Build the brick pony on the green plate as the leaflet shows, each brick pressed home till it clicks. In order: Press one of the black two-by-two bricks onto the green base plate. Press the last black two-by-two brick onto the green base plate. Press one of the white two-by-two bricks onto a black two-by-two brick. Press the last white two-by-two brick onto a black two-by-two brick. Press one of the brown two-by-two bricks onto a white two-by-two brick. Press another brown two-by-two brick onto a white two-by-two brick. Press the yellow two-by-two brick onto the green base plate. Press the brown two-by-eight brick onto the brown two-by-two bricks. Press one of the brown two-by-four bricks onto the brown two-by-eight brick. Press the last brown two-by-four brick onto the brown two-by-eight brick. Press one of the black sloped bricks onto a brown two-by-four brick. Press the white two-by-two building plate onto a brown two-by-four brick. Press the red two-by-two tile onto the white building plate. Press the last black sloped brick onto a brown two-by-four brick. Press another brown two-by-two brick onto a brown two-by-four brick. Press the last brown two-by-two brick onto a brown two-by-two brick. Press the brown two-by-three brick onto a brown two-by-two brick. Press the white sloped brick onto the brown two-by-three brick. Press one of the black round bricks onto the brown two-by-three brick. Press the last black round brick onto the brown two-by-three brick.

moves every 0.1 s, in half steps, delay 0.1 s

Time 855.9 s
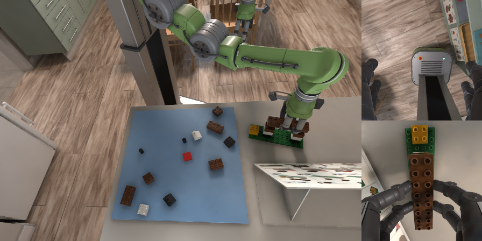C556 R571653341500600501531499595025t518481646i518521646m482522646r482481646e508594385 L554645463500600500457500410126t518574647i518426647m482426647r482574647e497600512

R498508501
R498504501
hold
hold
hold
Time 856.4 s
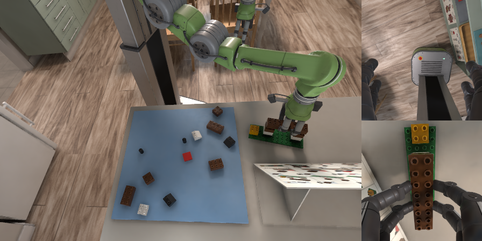C556 R571655341500600501531499595025t518481646i518521646m482522646r482481646e507595385 L554645463500600500457500410126t518574647i518426647m482426647r482574647e497600512

R498500501
R498502501
R498504501
R498506501
R499512504
R499520504
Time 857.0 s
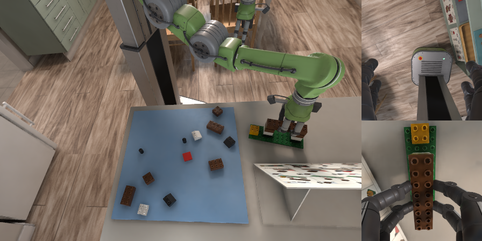C556 R571656341500600500532499595024t518481645i518521646m482522646r482481646e507595385 L554645463500600500457500410126t518574647i518426647m482426647r482574647e497600512

R497530503
R497540503
R498540501
R497534503
R497524503
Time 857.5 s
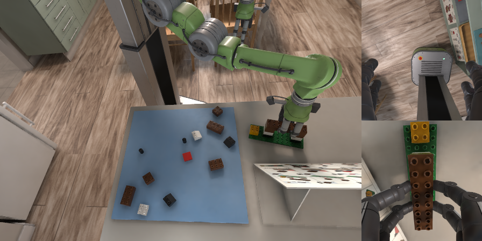C556 R571657341501600500532500595024t519480645i518521645m482521645r482481645e508594385 L553645463500600500457500410126t518574647i518426647m482426647r482574647e497600511

R497516503
R497514503
hold
hold
Rt500523490i500467484m500467484r500534483
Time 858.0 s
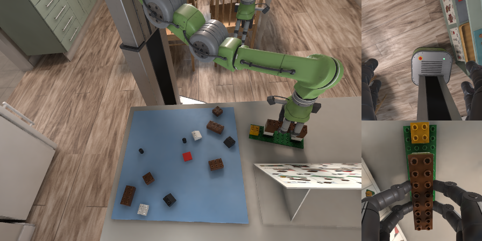C556 R571657341501600500532500595024t519480645i518521645m482521645r482481646e508595385 L554645463500600500457500410126t518574647i518426647m482426647r482574647e497600511

Rt500508497i500488496m500488496r500513496
Rt500499500i500500501m500500501r500500501
Rt500499500i500501500m500501500r500499500
Rt500499500i500501500m500501500r500499500
Rt500499500i500501500m500501500r500499500
Rt500497500i500503500m500503500r500498500
